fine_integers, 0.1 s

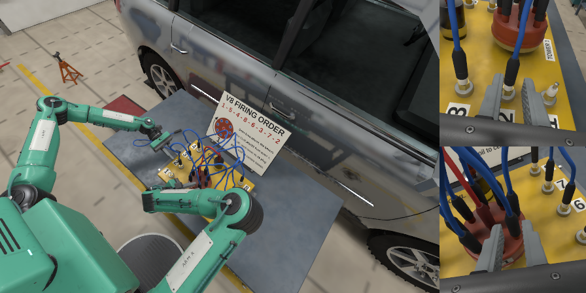R 502 -29 168, 79 -23 -56, -27 -96 0, 22. L 567 185 114, -1 -92 -39, -100 2 -1, 22. Base. Camera 305 -279 1023, 43 30 -85, 64 -76 6
50162,-2904,16752,26445,-3678,13964,2244,56652,18472,11351,14722,-15158,9941,2242,0,0,0

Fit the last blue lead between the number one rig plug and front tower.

48656,-2401,18742,26435,-3693,13963,2244,57200,21222,12283,14246,-16884,8563,2939,-5,-1,2
